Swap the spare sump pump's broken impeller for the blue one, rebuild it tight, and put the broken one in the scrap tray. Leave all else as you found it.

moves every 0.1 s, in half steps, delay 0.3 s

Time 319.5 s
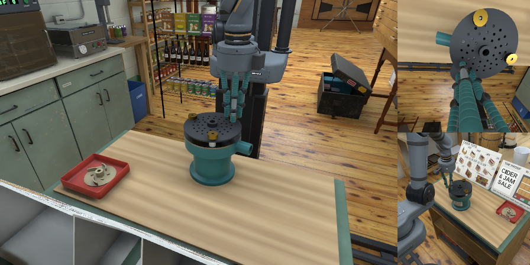C531 R523580407500600500404500471024e525468452

R500500502500620498500
R502500502502620500500
R502500500502618498500
R502500500500618498500
R502500500500620500500
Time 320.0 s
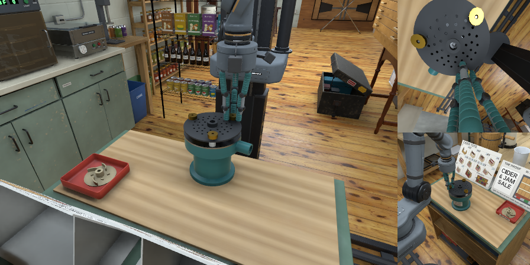C531 R523580407500600499432500573024e529468452

R502500500500620500500
R502500500500618498500
R500500500500618498500
R500500500500620500500
R500500500500622500500
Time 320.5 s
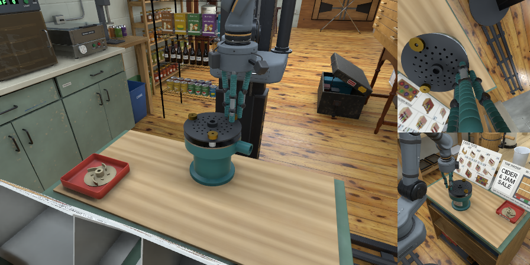C531 R523580407500600500524500597024e533468451

R500500500500624500500
R500500498500624500500
R498500500500616500500
R498500502500578500500
hold
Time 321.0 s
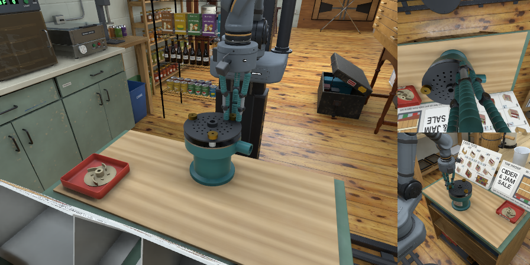C531 R524580407500600500599500513024e538469450

hold
R502500500
R502500500500504500540
hold
hold
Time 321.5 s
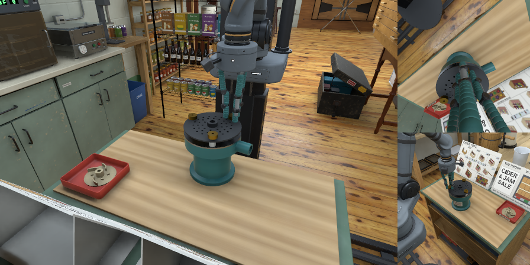C531 R523580407500600500595500470024e539469450

hold
hold
hold
hold
hold
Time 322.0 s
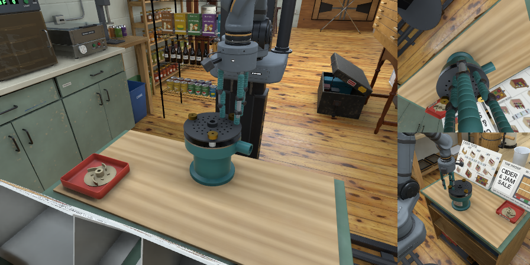C531 R524580407500600500595500468052e540469450

R498498500
R500480500
R500456500500492500500
R500436500500460500500
R505422497500424500500
R523414486502406500500
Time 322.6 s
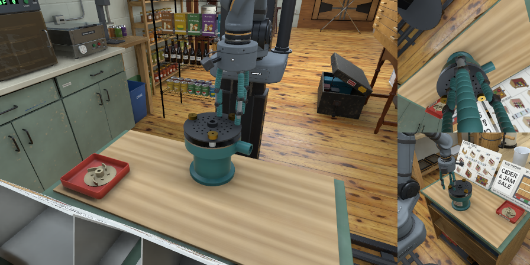C531 R523579407500600500595500468064e540469451

R543412473502404500500
R559426464502404498500
R563444462500402498500
R552462469500402500500
R538474478500410500500
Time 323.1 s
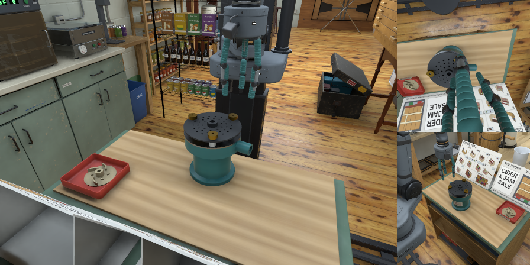C531 R528558404499600499595501531064e541466459

R520486487500444498500
R507496495500480498500
hold
hold
hold
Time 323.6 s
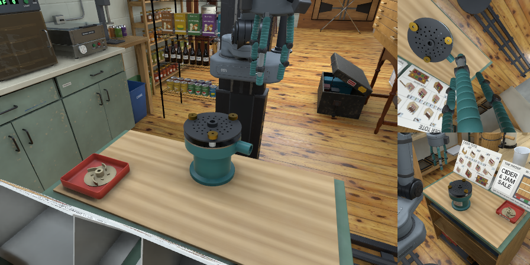C531 R540547397499600500545500589064e542467456

hold
hold
hold
hold
hold
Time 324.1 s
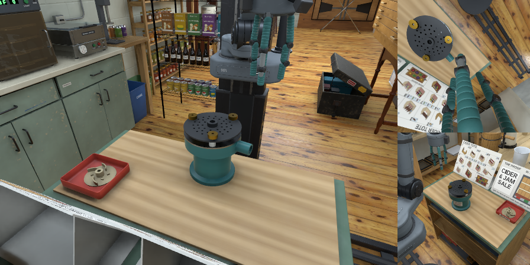C531 R540547397500600500544500590064e542467455

hold
hold
hold
hold
hold
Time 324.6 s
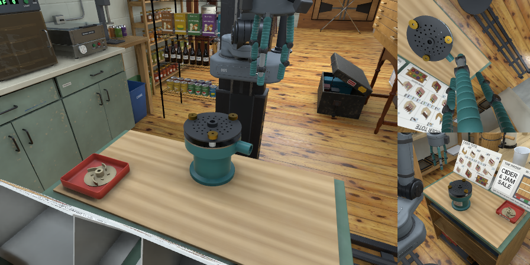C531 R540547397500600500544500590064e542467455

done
